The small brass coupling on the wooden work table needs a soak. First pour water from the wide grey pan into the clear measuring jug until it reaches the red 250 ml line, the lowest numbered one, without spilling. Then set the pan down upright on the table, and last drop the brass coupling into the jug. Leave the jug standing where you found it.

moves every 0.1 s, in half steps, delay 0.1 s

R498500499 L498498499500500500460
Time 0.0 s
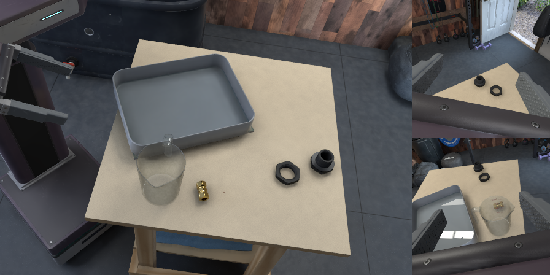C555 R447650375587548512513502401110e372561390 L533619457573540445435520427110e432555483

R500504500 L496502500500502500460
R505510498501500498500 L493510502502506501460
R513522499504500495500 L486522503504514501472
R522536498507500492500 L482534504506522502500
R527552495507502492500 L477546504508528503500
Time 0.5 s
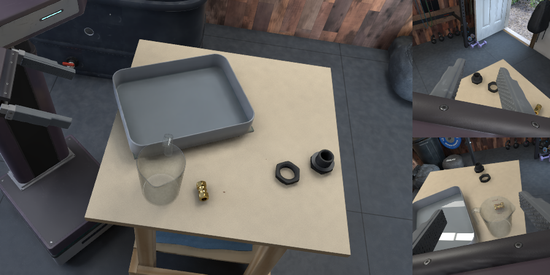C555 R450655375588545514513504401110e377565383 L530623458568542440428522434049e436556485

R530562494505502491500 L472556507508532503500
R530566494505504491500 L467560507508534501500
R527568495505504491500 L465560508510536502500
R523570496503506492500 L462558510509536503500
R518572496502506494500 L464558510509536503500
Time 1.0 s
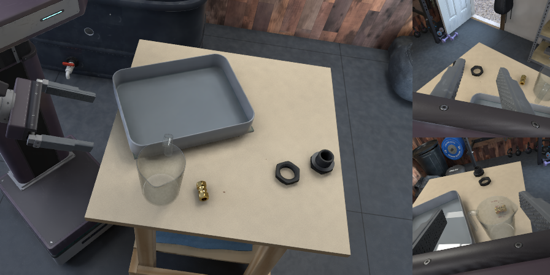C555 R458673373592537513511508401110e391584369 L522639460545549425411524461049e449561493

R516572497500508496500 L464558510509536503500
R515574499499508497500 L464560510509536503500
R511574500498508499500 L464560512509536503500
R509574499496508500500 L464560512509536503500
R506576500493510502500 L464558512510536502500
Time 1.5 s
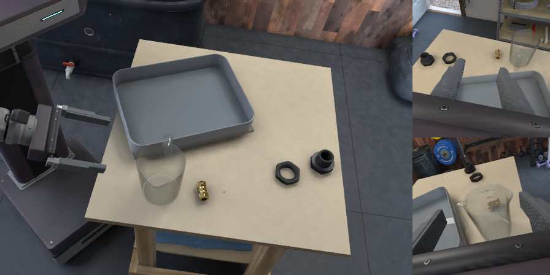C555 R462693373593535507505507400110e402606364 L514655463518556419403523495049e462570500

R501576503493510502500 L464558512510536502500
R499570504495508502500 L463558514509536503500
R497562503495506502500 L463558514509536503500
R495548502495506502500 L463558514510536502500
R496532500495504502500 L463558514510536502500
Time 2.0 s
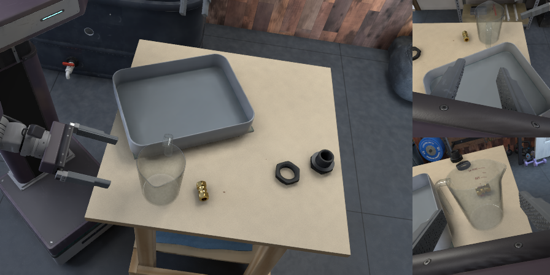C555 R463711374593537498498501400110e408623366 L505671466490563423406520529049e472581502

R496516500 L463558514512534502500
R496506500 L464558517512534502500
L464558517510536502500
L464558517510536502500
L466558517510536502500
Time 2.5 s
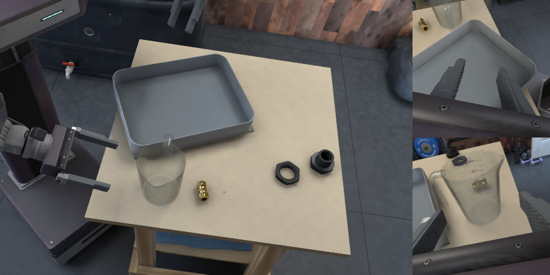C555 R463713374593537497497500400110e409625367 L496687470465568436421515559049e481592501

L465558519510536502500
L465558519510536502500
L465556519510536502500
L468556518510536502500
L468556518510536502500
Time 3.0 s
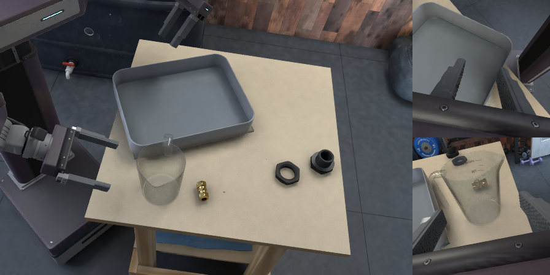C555 R463713374593537497497500400110e409625367 L488702475447571455442508581049e486601497

L470552519510532502500
L472546517510528502500
L478536513508524501500
L486524510504516500500
L492512505502508501500
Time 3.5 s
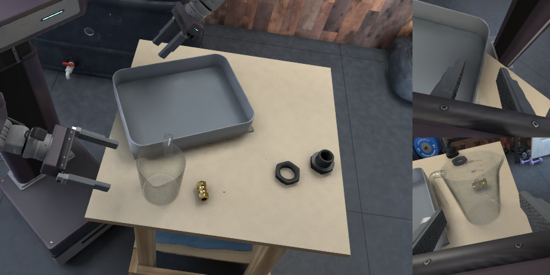C555 R463713374593537497497500400110e409625367 L482715479436573476466500594049e491612491

hold
hold
hold
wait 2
R496496499 L494496500
hold
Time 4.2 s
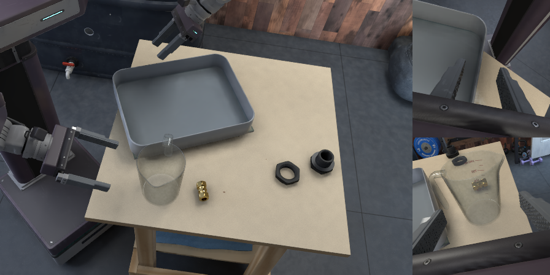C555 R463713374593537497497500400110e409625367 L481715480435573477467500594049e491612490

R496498500
hold
hold
L496506499
L496514499
L496528500
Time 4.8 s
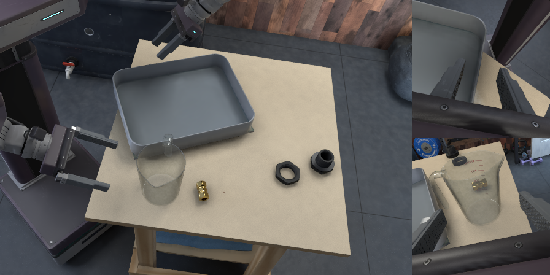C555 R463713374593537497497500400110e409625367 L481716479435573477467500594049e491613490

L496542500
L494548500501502498500
L492548499
L492546497
L492544497
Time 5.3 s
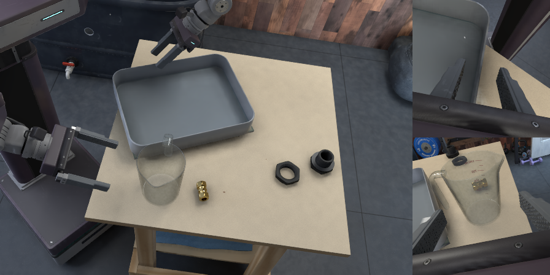C555 R463713374593538497497500400110e409625367 L480726479435573478467500595049e492622490

L492540499
L492534499501500498484
L494524498
L496516499
hold
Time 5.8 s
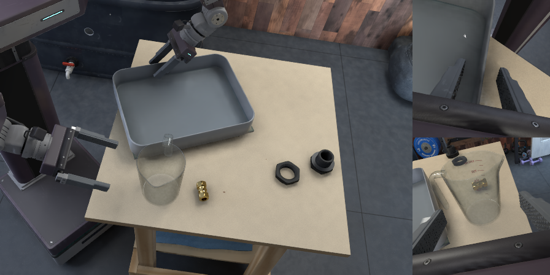C555 R463713374593537497497500400110e409625367 L479737479435573478468500595033e492632490

hold
hold
hold
hold
L498500499500500500467
hold
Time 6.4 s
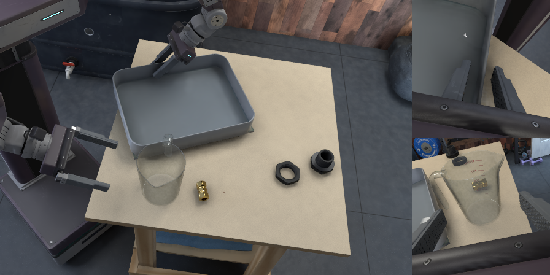C555 R463713374593537497497500400110e409625367 L479738479435573478467500595033e492632490

L496498500
hold
L497498501500500500500
hold
hold
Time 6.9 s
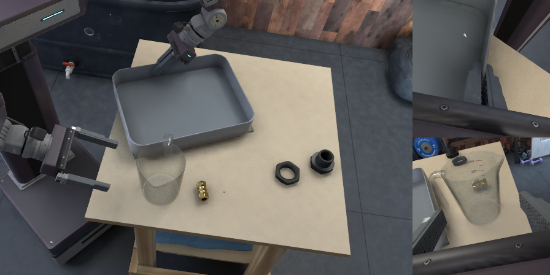C555 R463713374593537497497500400110e409625367 L479738479436573478467500594004e492632490

hold
hold
L497496501498500499500
L496496500496500499500
L496496500492500497500
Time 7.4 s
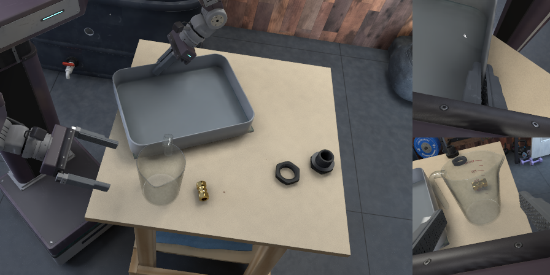C555 R463713374593537497497500400110e409625367 L479738479436573477467500594004e492632490

L497496501489500496500
L497494501485500494500
L497490501483500494500
L497486501483500494500
L500480500488500493500
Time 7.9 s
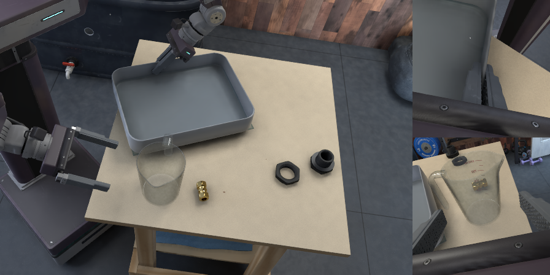C555 R463713374593537497497500400110e409625367 L478737479437572473467507594004e491632492

L498474499490500492500
L498460499490500492500
L498450499489500494500
L500442500491500495500
L500436500493500495500
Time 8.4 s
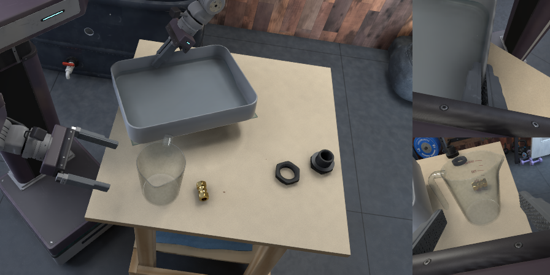C555 R463713374593537497497500400110e409625367 L479729479440573468468514594004e491623495

L501428498494500493500
L500422494491500495500
L502416490491500495500
L504414489493500495500
L507416481496498494500
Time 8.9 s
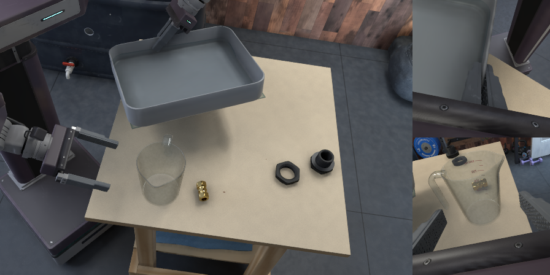C555 R463713374593537497497500400110e409625367 L480708478444575466468518593004e487601494

L510420472495496496500
L517428459495496496500
L523438449495494496500
L527452438497490497500
L532464431497488497500
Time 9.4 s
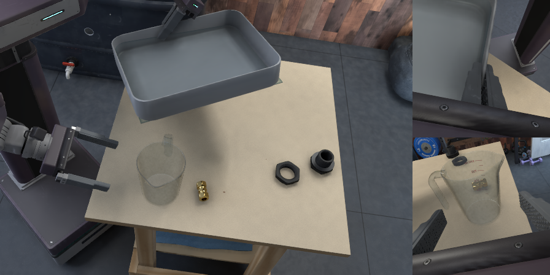C555 R463713374593537497497500400110e409625367 L486692467448578464464518591004e482588487

L536476426495488496500
L537484424496488494500
L537488422496488494500
L537492422496488494500
L538496420493488495500
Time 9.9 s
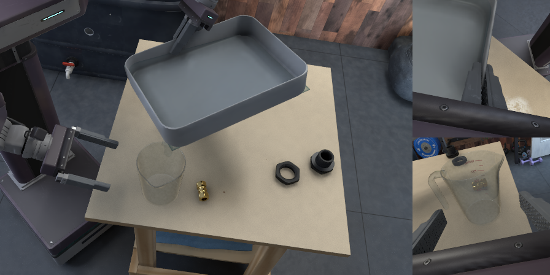C555 R463713374593538497497500400110e409625367 L496689446455580460454517587004e482588477

L538498420493488495500
L539498423496488494500
L539498423496488494500
L540498421494488493500
L538500420494488493500
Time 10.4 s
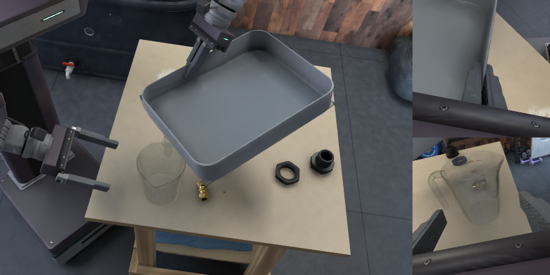C555 R463713374593538497497500400110e409625367 L505690428461582458446517582004e483592468

L540500421494488493500
L539500423494488493500
L538500427494488493500
L536498432494488493500
L529496445495490492500
